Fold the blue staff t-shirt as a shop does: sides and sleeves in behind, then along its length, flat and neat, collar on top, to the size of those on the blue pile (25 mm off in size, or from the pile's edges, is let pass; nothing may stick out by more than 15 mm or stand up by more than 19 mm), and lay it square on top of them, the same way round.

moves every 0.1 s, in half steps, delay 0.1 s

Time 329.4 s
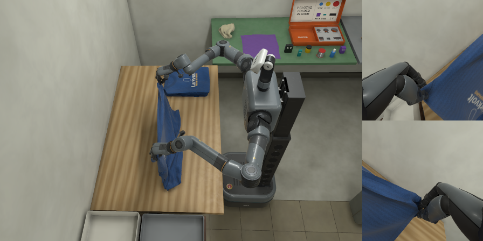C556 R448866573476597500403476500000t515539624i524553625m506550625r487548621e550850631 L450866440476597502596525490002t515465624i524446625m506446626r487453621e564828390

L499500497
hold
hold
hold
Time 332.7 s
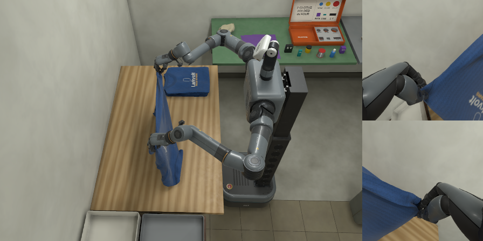C556 R448842573476597500403476500000t515539624i524553625m506550625r487548621e550828631 L450842440476597502596525490002t515465624i524446625m506446626r487453621e564806390

R499462502e502458501 L500462496e500460500
R499458502e500456500 L500458496e500456500
R499454502e500456500 L499454497e500454500
R499456502e500456500 L499454497e499456502
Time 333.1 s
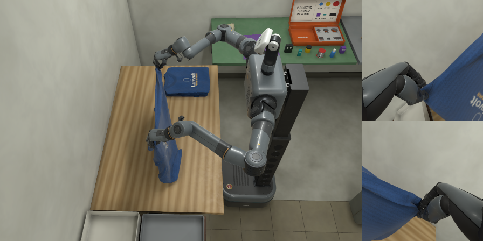C556 R448833574476597500403476501000t515539624i524553625m506550625r487548621e550819631 L450833440476597502596524490002t515465624i524446625m506446626r487453621e564797390

R501460503e502458501 L500458496e500458500
R501460503e502458501 L500460496e500458500
R499458502e500458500 L499460497e500458500
R499464502e502460501 L499464497e498460499
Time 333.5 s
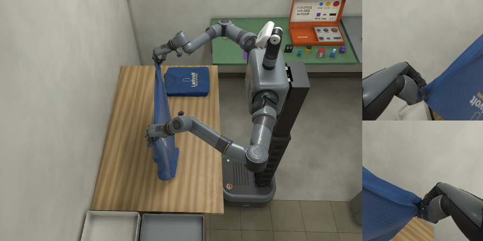C556 R448824574476597500403476500000t515539624i524553625m506550625r487548621e550809631 L450823440476597502596524490002t515465624i524446625m506446626r487453621e564787390

R499476502e503466502 L499474495e500466500
R499488502e502482501 L499486495e498482499
Le500494500
L499500497
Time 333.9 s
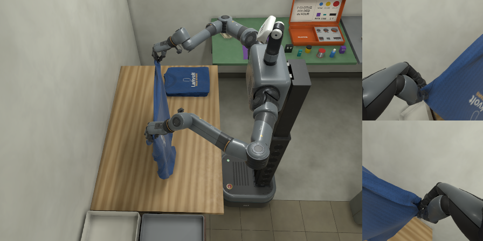C556 R448819573476597500403476500000t515539624i524553625m506550625r487548621e550802631 L450819440476597502596525490002t515465624i524446625m506446626r487453621e563781390

hold
hold
hold
hold
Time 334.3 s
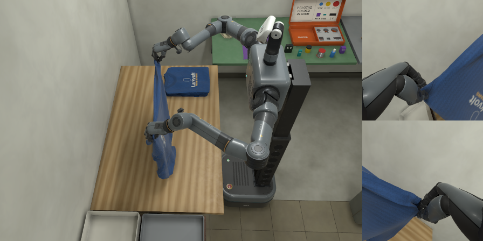C556 R448819573476597500403476500000t515539624i524553625m506550625r487548621e550803631 L450819440476597502596524490002t515465624i524446625m506446626r487453621e564781390

hold
hold
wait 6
R503484499500500504500 L501498494
R505470499499500509500 L505496491500498500500
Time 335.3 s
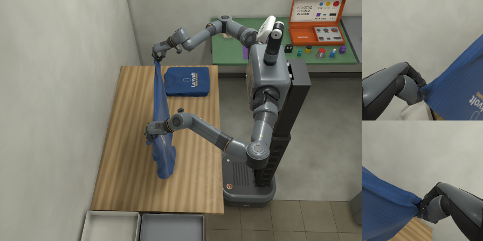C556 R448819573476597500403476500000t515539624i524553625m506550625r487548621e550803631 L450819440476597502596524490002t515465624i524446625m506446626r487453621e564781390

R509462496501502510500 L509494489499498502500
R512458496501502510500 L509492489501498503500
R512450491502500513500 L509490489501498503500
R511446490501500514500 L509490489499498502500
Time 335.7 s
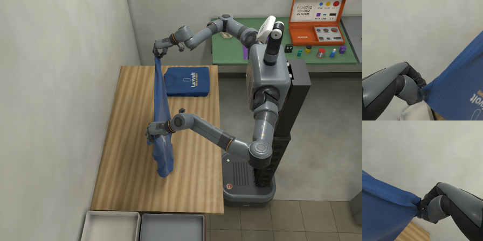C556 R450810572468595500405468501000t515539624i524553625m506550625r487548621e551801632 L451817439474597502596526492002t515465624i524446625m506446626r487453621e566778390

R511444490501500514500 L510490487501498503500m500512494
R512440491501500514500 L510490487501496503500
R514436488501500517500e499484502 L512490488500496504500
R514436488501500517500e497484501 L513490489
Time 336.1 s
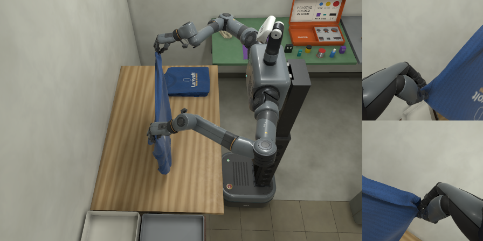C556 R452798569458591500409458501000t515539624i524553625m506550625r487548621e551799632 L453815437472596502596528493002t515465624i524446625m506446626r487453621e569774390

R515432486501500517500e498482503 L513488489501498503500
R515432483499500518500 L513490489501496503500
R515432483499500518500 L511490490500496504500
R514432485501500517500 L511488490
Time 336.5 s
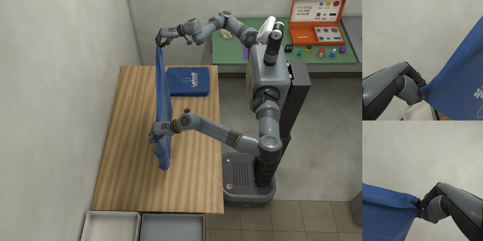C556 R455784566446584500416446501000t515539624i524553625m506550625r487548621e551796633 L456813435469595502595531495002t515465624i524446625m506446626r487453621e574769391

R515434483501500517500 L511488493501498503500
R515434483500500519500 L511488493501496503500
R513436482500500516500 L511490493501496503500
R513438482500500516500 L511490493498498503500
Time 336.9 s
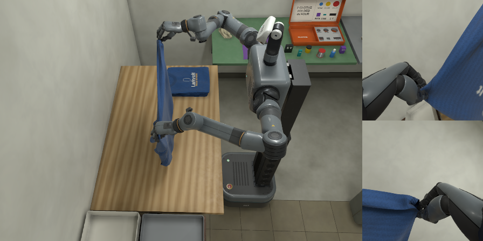C556 R458770562436577501423436501000t515539624i524553625m506550625r487548621e548793631 L458810435467594501594533497002t515465624i524446625m506446626r487453621e578763392

R512442484500500516500 L511492493499498502500
R511446486501500514500e488480493 L511492493501496503500
R509450485501500514500 L509490493
R510454487500502512500 L508492495499498502500
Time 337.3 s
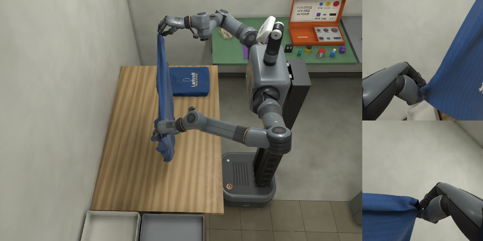C556 R460758558428570501430428500000t515539624i524553625m506550625r487548621e544790629 L461808434464593501593536498002t515465624i524446625m506445626r487453621e581758394

R509460489500502512500 L508492495499498502500
R506466490501500510500 L506494494499498502500
R503478495
hold
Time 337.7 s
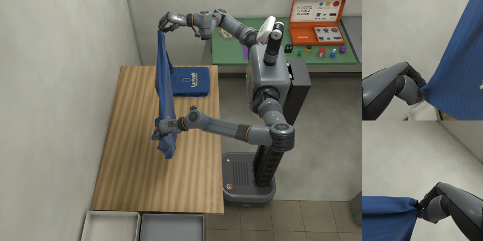C556 R461751555423564501436423501000t515539624i524553625m506550625r487548621e542788627 L462806434463593500593537499002t515465624i524446625m506445626r487453621e584755395

hold
R499498502
hold
hold
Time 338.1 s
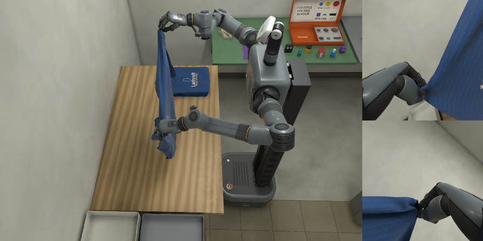C556 R461750555423564501436423500000t515539624i524553625m506550625r487548621e541788627 L462806434463593500593537499002t515465624i524446625m506445626r487453621e584755396

hold
hold
hold
hold
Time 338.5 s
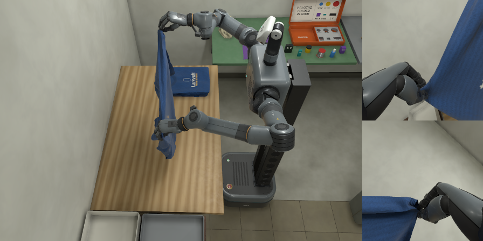C556 R461750555423564501436423500000t515539624i524553625m506550625r487548621e541788627 L462806434463593500593537499002t515465624i524446625m506445626r487453621e584755396

hold
hold
hold
hold
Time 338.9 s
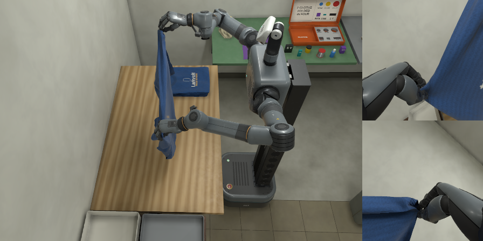C556 R461750555423564501436423500000t515539624i524553625m506550625r487548621e541788627 L462806434463593500593537499002t515465624i524446625m506445626r487453621e584755396

hold
hold
hold
hold
hold
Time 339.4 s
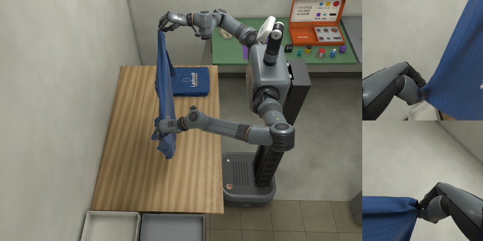C556 R461750555423564501436423500000t515539624i524553625m506550625r487548621e541788627 L462806434463593500593537499002t515465624i524446625m506445626r487453621e584755396

hold
hold
hold
hold
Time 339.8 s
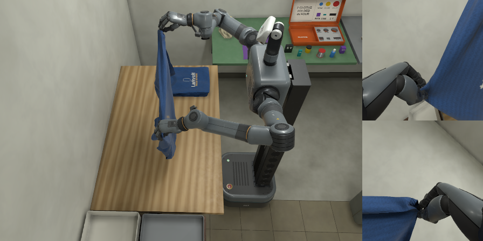C556 R461750555423564501436423500000t515539624i524553625m506550625r487548621e541788627 L462806434463593500593537499002t515465624i524446625m506445626r487453621e584755396

hold
hold
hold
hold
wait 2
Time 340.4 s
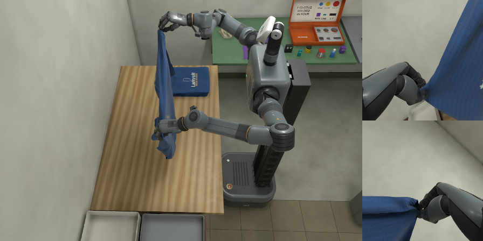C556 R461750555423564501436423500000t515539624i524553625m506550625r487548621e541788627 L462806434463593500593537499002t515465624i524446625m506445626r487453621e584755396

hold
B499500500
B492500500
B480500500
B466500500
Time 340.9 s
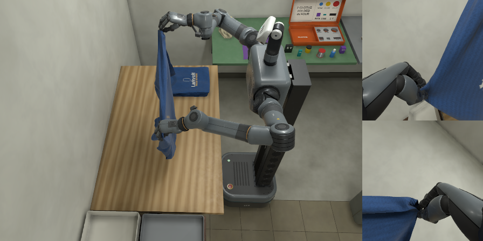C556 R462751555423564501436423500000t515539624i524553625m506550625r487548621e542788627 L463807434464593500593536499002t515465624i524446625m506445626r487453621e585755396

B453500501
B444500501
B440500502
B440500502
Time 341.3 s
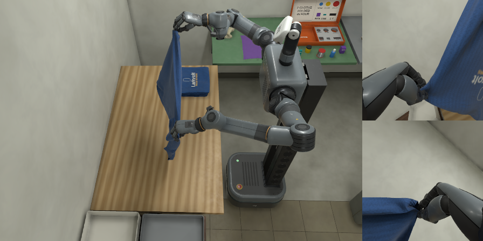C556 R484750554423564501436423500000t515539624i524553625m506550625r487548621e561788626 L485806433463593500593537499002t515465624i524446625m506445626r487453621e604755395

B443500502
B451500501
B462500501
B475500500
